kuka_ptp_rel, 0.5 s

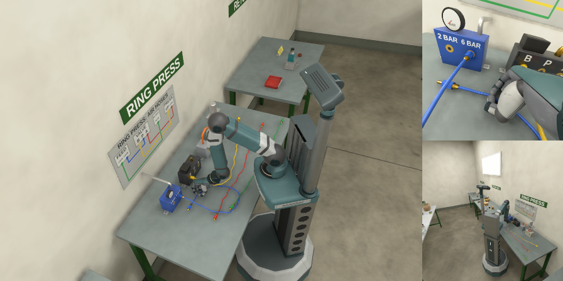R joints 16 46 141 -52 41, 471 -82 -3, 35 31 -88, 67 -74 0, 0, tips 18 36 106, 19 50 109, 6 45 63. Torso joints 660. Base. Camera 477 1004 1473, -8 -71 -70, -98 17 -7

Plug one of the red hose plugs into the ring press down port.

PTP_REL {A1 2.38, A2 -12.71, A3 0.14, A4 25.42, A5 0.20}
SET_thumb({thumb_x -2.1, thumb_y -10.9, thumb_z 9.9})
SET_index({index_x -3.2, index_y 8.8, index_z 11.1})
SET_middle({middle_x 0.0, middle_y 1.8, middle_z -2.1})
